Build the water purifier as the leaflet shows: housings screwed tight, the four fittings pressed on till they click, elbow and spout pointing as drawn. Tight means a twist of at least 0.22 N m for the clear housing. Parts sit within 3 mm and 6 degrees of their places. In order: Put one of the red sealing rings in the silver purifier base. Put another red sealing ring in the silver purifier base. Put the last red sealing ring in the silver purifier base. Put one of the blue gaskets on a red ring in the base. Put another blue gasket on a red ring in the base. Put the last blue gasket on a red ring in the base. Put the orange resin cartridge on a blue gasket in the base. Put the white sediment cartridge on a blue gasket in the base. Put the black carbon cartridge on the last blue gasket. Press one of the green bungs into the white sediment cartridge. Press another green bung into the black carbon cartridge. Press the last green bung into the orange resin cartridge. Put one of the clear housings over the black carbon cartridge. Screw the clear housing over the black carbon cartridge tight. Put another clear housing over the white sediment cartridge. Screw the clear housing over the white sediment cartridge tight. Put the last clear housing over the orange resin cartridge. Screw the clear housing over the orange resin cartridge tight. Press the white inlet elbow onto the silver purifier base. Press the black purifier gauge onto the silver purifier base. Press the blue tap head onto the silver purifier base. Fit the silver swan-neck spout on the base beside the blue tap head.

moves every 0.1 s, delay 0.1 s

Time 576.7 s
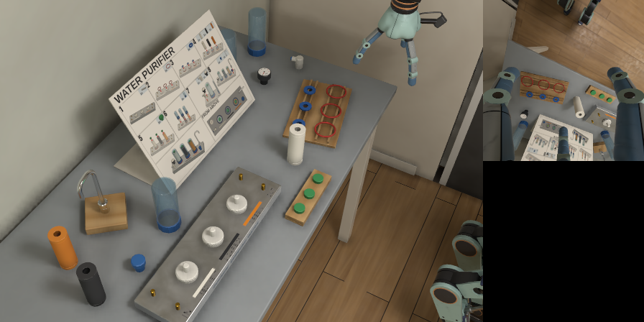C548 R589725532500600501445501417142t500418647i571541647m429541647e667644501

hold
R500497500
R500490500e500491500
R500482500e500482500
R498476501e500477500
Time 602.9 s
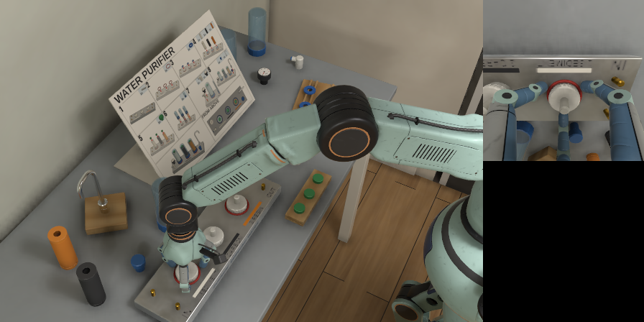C548 R468784424500600500413500450063t500462647i534520647m464521647e542678431

Rt500497500m501500500
Rm501499500
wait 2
R503486503500502500500
R507473507500504500500
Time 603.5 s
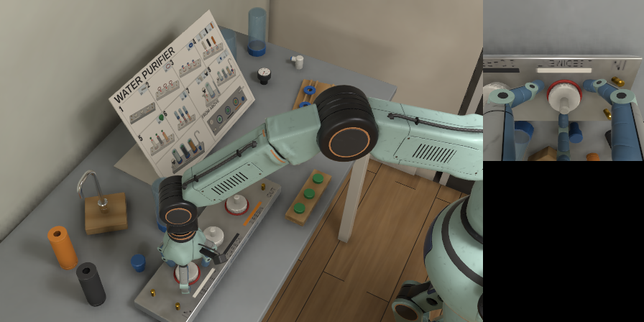C548 R468784424500600500413500450069t500458647i537521647m463521647e542678431

R518469517500506500500
R529472526500509500500
R535475532500511500500
R536480534500511499500
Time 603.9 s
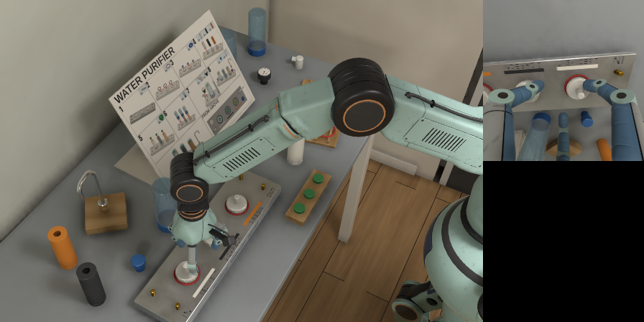C548 R475772431499600500409499458069t500458647i537521647m463521647e549664435

R536483537500512499500
R534486540500513499500
R532487542500513499500
R531488543500513499500
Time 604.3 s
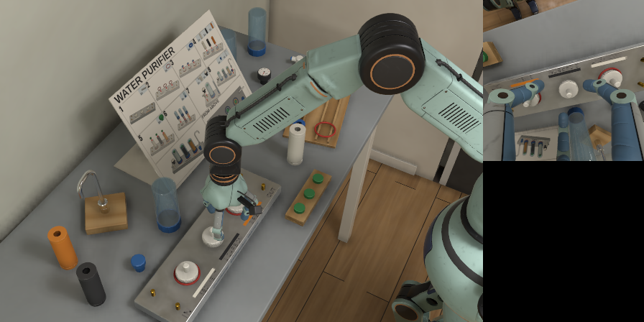C548 R491765447499600500403499476069t500458647i537521647m463521647e559649444

R530489544500514499500
R529490544500514499500
R529490545500514499500
R528490546501515499500
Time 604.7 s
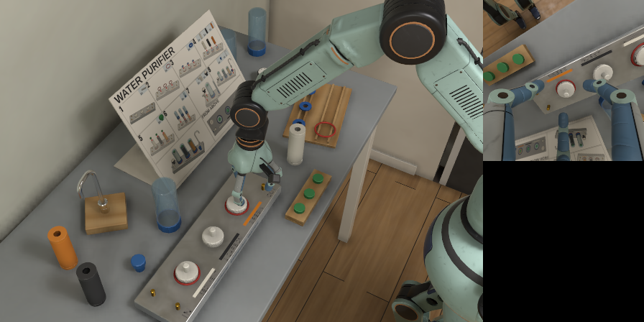C548 R504760466499600499400499496069t500458647i537521647m463521647e569641453

R527491546501515499500
R527492547500514499500
R527493546500514500500
R527494547501515500500
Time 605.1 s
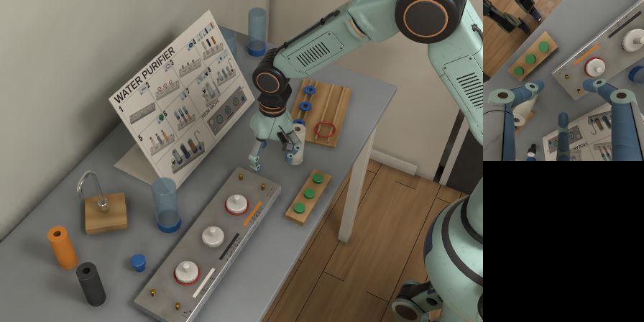C548 R517756486500600499402500518069t500458647i537521647m463521647e576637461

R527495547501515499500
R528497546501514499500
R529501546501514500500
R530504545500514500500
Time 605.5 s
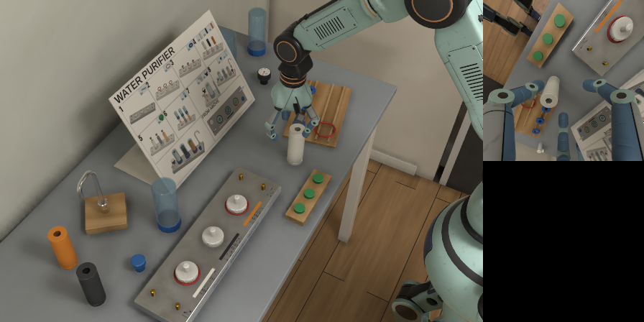C548 R529754507500600499408500540069t500458647i537521647m463521647e582636468

R530510543500513499500
R530516540501512499500
R529523535501512500500
R529530530501512500500
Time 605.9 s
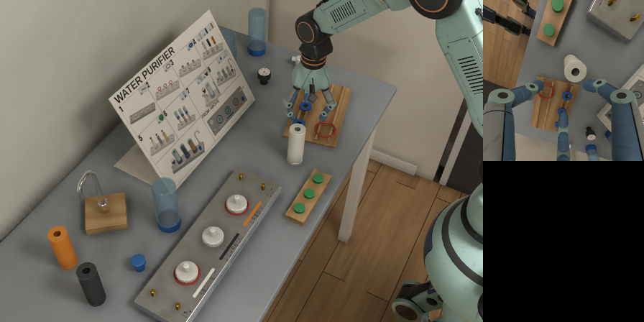C548 R542758526500600499418500557069t500458647i537521647m463521647e586639478

R527537526501511499500
R523540522501510499500
R516536515501508500500
R509529508500506500500
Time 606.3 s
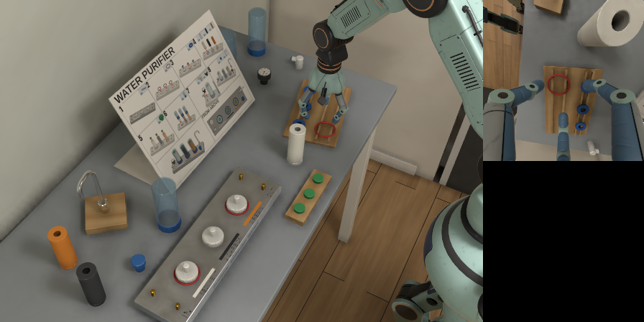C548 R553773538500600499429501571069t500458647i537521647m463521647e586647490

R504516503
hold
R500500499501500500500
hold
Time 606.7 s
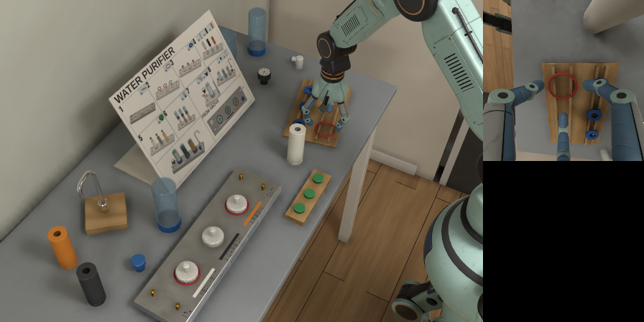C548 R556781540500600499433501574069t500458647i537521647m463521647e585652494

R500500500
hold
hold
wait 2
R501509499
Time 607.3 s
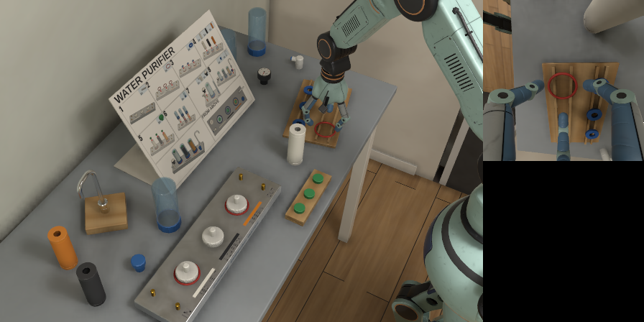C548 R556781540500600500433500574069t500458647i537521647m463521647e585652494

R502518498
R501519499
R500515499
R500508500
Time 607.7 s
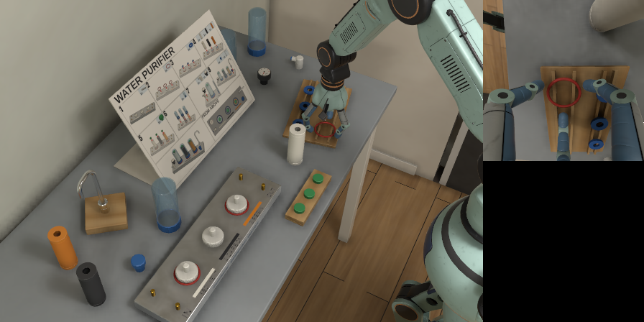C548 R556788540500600500433500574069t500458647i537521647m463521647e584655496

hold
hold
hold
Rt500510500i491495500m509495500
Rt500502500i498499500m502499500
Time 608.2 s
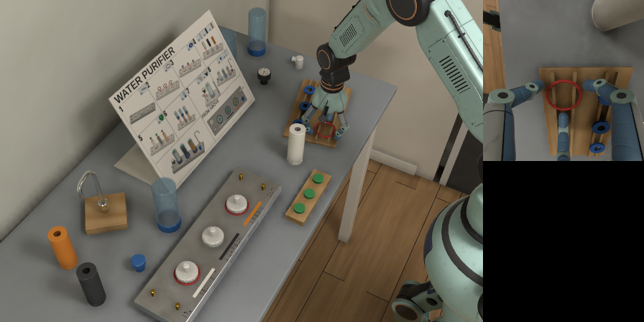C548 R556789540500600500433500574069t500458647i537521647m463521647e583657497

Rt500504500i496498500m503498500
Rt500501499i498499499m501499499
Rt500503499i497498499m503499499
hold
hold
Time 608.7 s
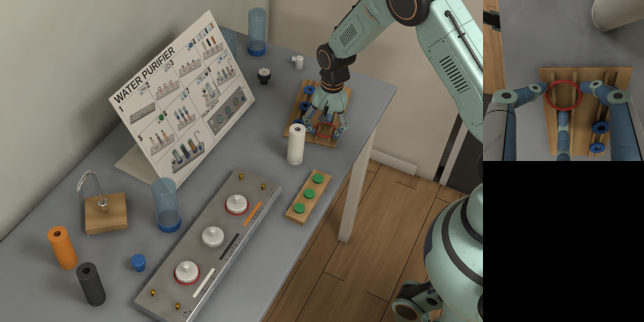C548 R556789540500600500433500574058t500463646i532519647m467518646e583657497

Rm501499500
hold
hold
R498486499500498500500t500501500
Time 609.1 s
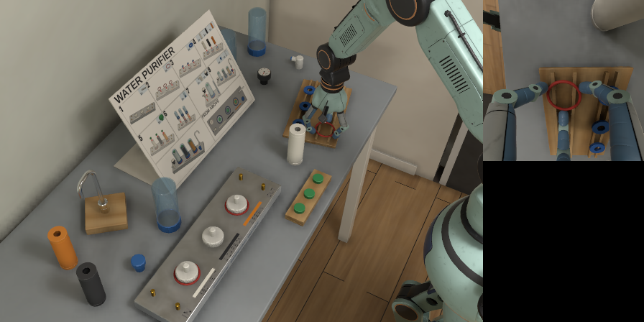C548 R556789540500600500433500574056t500464646i531518646m468518646e583657497

R495471497500496500500
R488461492500492500500
R481457489500489500500
R476456486500487500500
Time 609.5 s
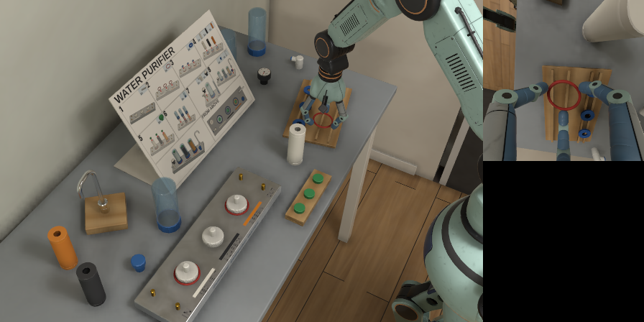C548 R553776537500600500427500568056t500464646i531518646m468518646e585650492

R473459482499487500500
R470466476499486500500
R468473471500485500500
R466481466500485500500
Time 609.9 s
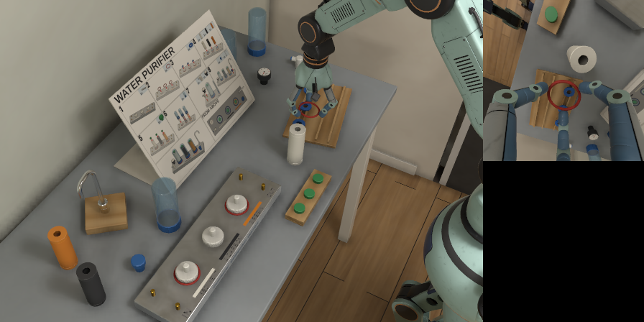C548 R541759528500600500414500551056t500464646i531518646m468518646e585641481

R466488462499484500500
R467493460499484500500
R468497459500484500500
R468500458500484501500
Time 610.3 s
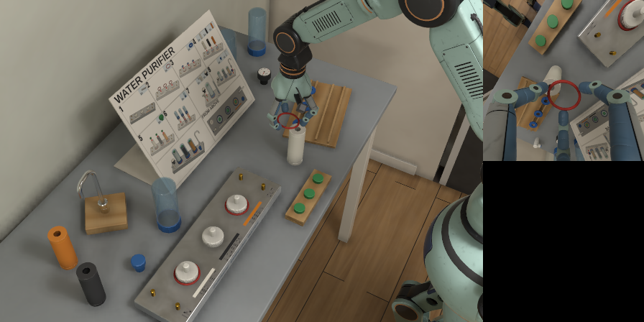C548 R526754511500600500404500529056t500464646i531518646m468518646e581639472

R468502457499483501500
R469503458499483500500
R469505458499484500500
R470506458499484501500
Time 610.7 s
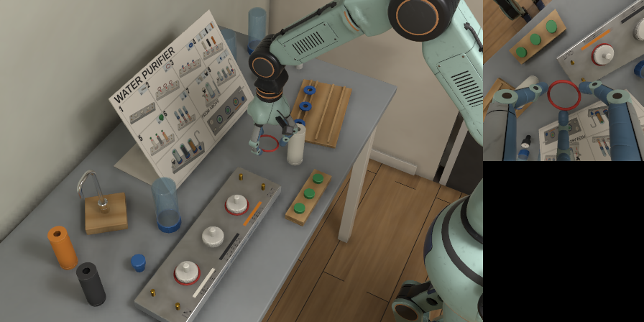C548 R512755493500600500400500504056t500464646i531518646m468518646e575640464

R470506457500484501500
R470507457500484500500
R470509457500484500500
R471511458499486501500
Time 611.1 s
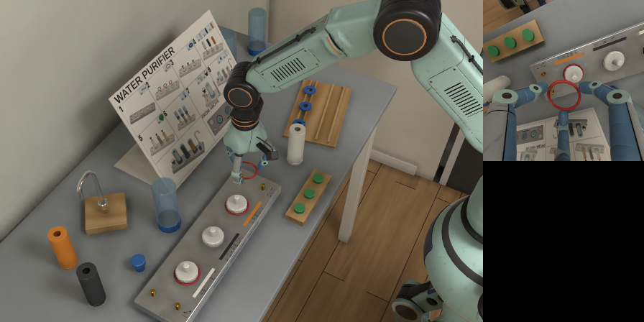C548 R499758474501600501402501480056t500464646i531518646m468518646e567644457

R471513457499486501500
R473517459500487500500
R475521461500487500500
R480527470499489501500
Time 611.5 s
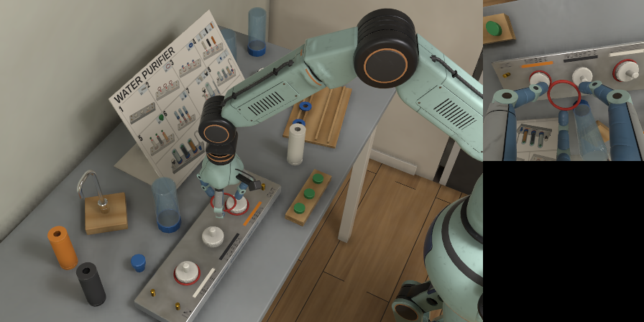C548 R487765456501600501408501460056t500464646i531518646m468518646e558652448

R486532479499492501500
R493530490500496501500
R498524497
R501513500
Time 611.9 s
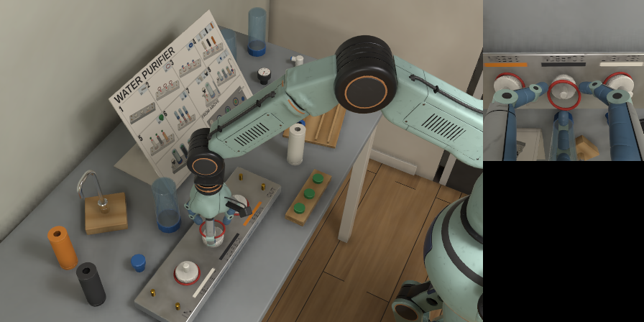C548 R481777448500600500413500451056t500464646i531518646m468518646e550662444

R501504500
hold
hold
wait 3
R500501501500499500500
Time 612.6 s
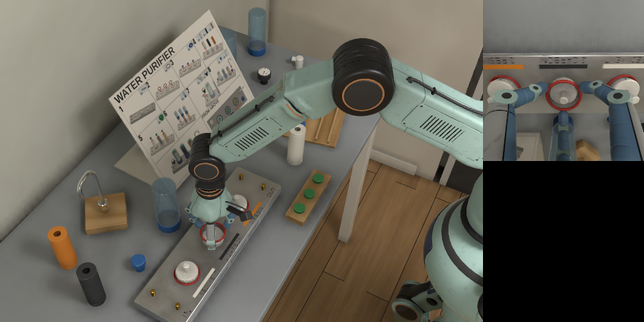C548 R481780448500600500413500451057t500464646i532518646m468518646e549664444

R500503501
R500504500
R500504500
R500505500
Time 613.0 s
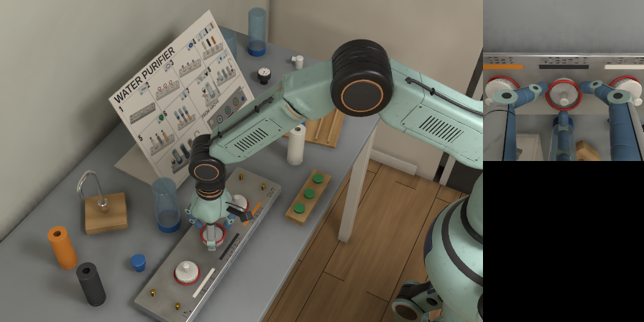C548 R481781448500600500413500450057t500464646i532518646m468518646e549664444

R500506500
R500507500
R500507500
R500505500
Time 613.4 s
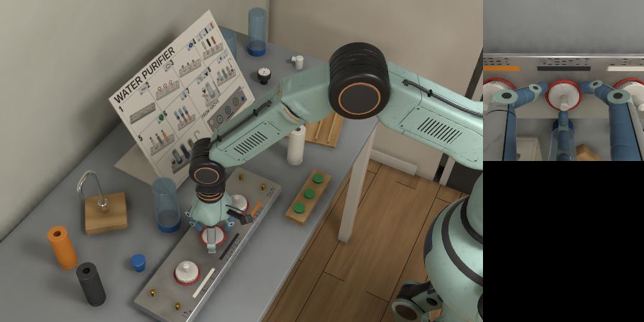C548 R481784448500600500413500450057t500464646i532518646m468518646e548666444

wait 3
Rt500501500i499500500m501500500
Rt500501500i499500500m501500500
Rt500498500i502501500m498501500
Rt500495500i504502500m496502500
Ri504502500m496502500
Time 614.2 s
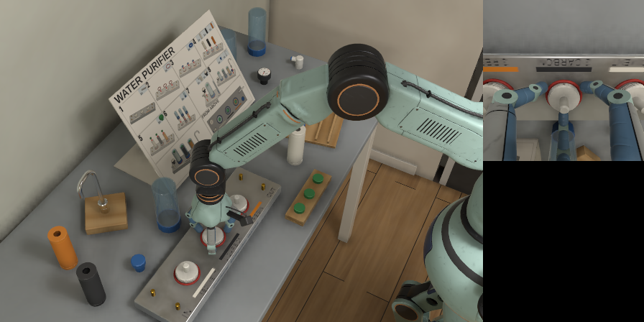C548 R481784448500600500413500450059t500463646i533519647m467519647e548666444

Rt500496500
hold
hold
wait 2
R500488500
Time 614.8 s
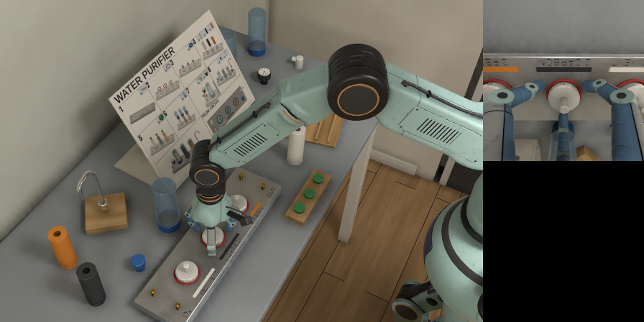C548 R481784448500600500413500450068t500458646i536521647m463521647e548666444

R500475500
R500463500
R500455500
R499452500
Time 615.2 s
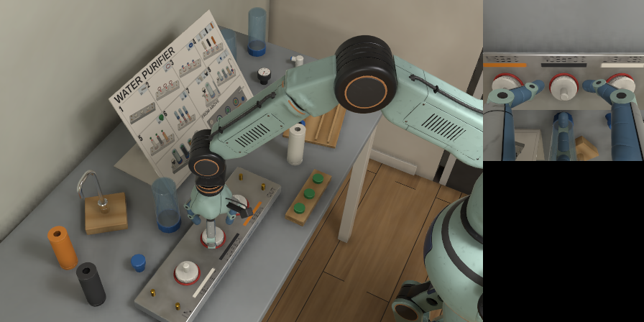C548 R481775448499600500413500450068t500458646i536521647m463521647e551661444

R499455500
R500464500
R500473500
R500486500
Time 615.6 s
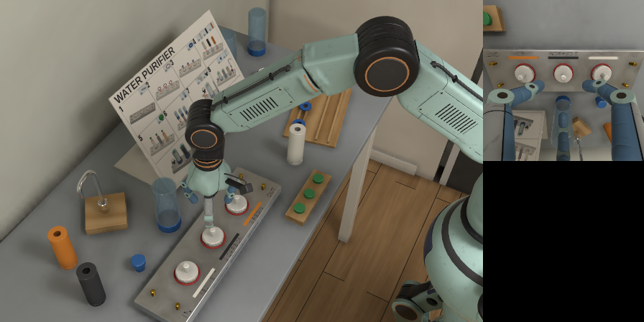C548 R481756448499600500413499450068t500458646i536521647m463521647e557651444

hold
hold
hold
Rt500494502i506503502m495503502
Rt500482503i517510503m484510503
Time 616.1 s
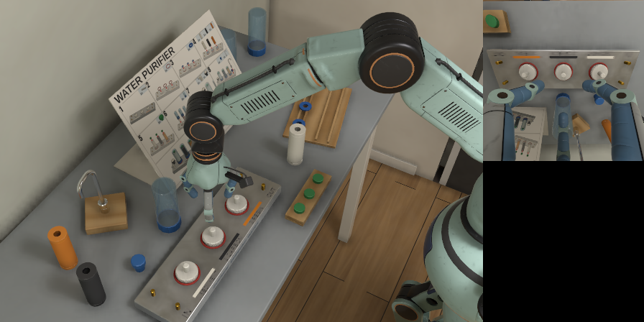C548 R481752448500600500413500450068t500458646i536521647m463521647e558650443

Rt500470502i527516501m473516501
Rt500468498i528516498m472516498
Rt500479497i519511497m480511497
Rt500489498
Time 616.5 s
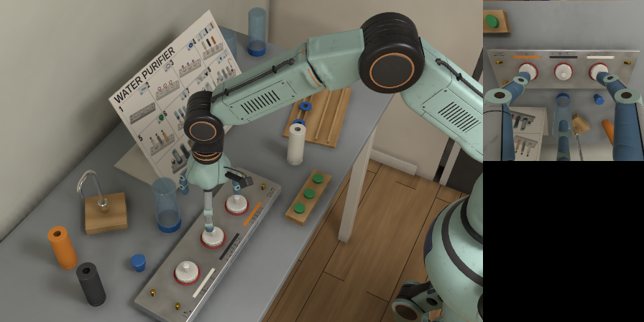C548 R481752448500600500413500450126t500428649i562536649m439535649e558650444

Rt500496499m497502499
hold
R500498501t500506500i495497500m505497500
R504489508500502500500t500513500i490494500m510494500
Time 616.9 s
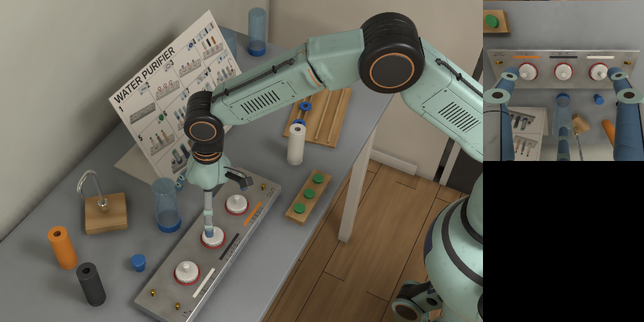C548 R481752448500600500413500450142t500418647i570541647m429541647e558650444

R510481517500504500500t500512500i491495500m510495500
R517481529500505500500t500509499i491495499m509495499
R523485540500506499500t500506499i491495499m509495499
R526489545500508499500t500505500i491495500m509494500
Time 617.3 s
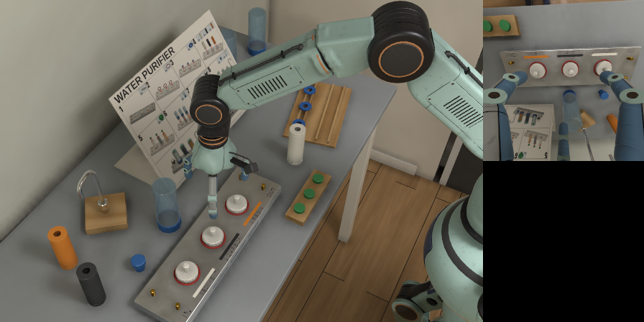C548 R485746455499600500411500454121t500431647i559534647m441534647e563645447

R526493545500508500500t500506500i490494500m510494500
R526495546500509500500t500507500i490494500m511494500
R527497546500509499500t500508500i490494500m510494500
R526501546500509499500t500508500i490494499m510494498
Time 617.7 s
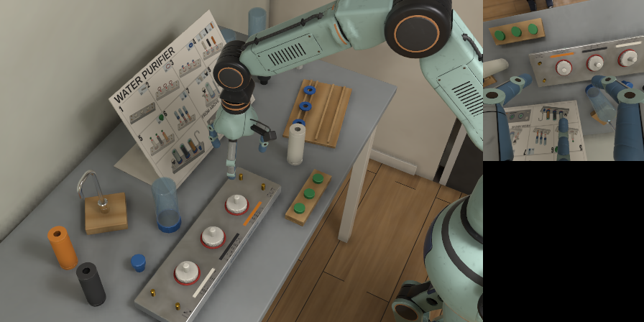C548 R497742475499600500406499466097t500439647i548527647m453527647e571640455

R526505545500510500500t500508500i490494495m510494494
R526509545501510500500t500508500i490494491m510494491
R526512544501510499500t500508500i489494487m511494488
R525516543500510499500t500512494i496498494m504498494
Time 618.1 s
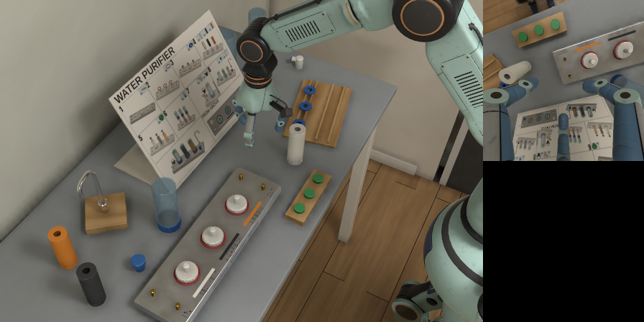C548 R508744495499600499402499480070t500449647i534520642m466519641e576638463

R525520543500510500500t500512491i496498495m504498495
R524524541501509500500t500512489
R523525540501509500500t500508495
R523527538501509500500t500500503i499499499
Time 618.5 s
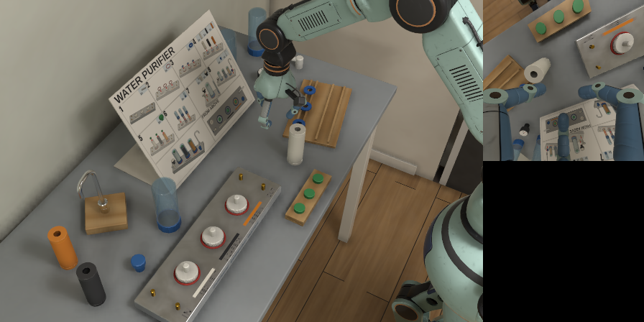C548 R519753514500600499400500494050t500464638i528516634m473516633e577642472

R523529538501509500500t500499501
R522530538501509500500t500502496
R522530538501509499500t500500498i499499500m501499500
R521531536501508500500t500500498i499500500m500500501
